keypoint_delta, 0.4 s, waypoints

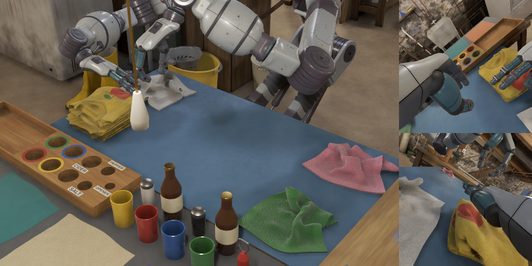R -304 964 1689, 30 91 -30, 64 -42 -65, 34, tips 73 128 92, 38 177 120, 7 189 126. L -165 799 1561, 0 100 0, 78 0 63, 39, tips 21 -28 153, 30 -88 155, 6 -88 154. Base. Camera 1805, -2 55 84, 100 3 0

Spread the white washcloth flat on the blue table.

R536429566473503513450518500t500500501i500500500m500500500 L500501500500499501500499501t500500500i500500500m500500500
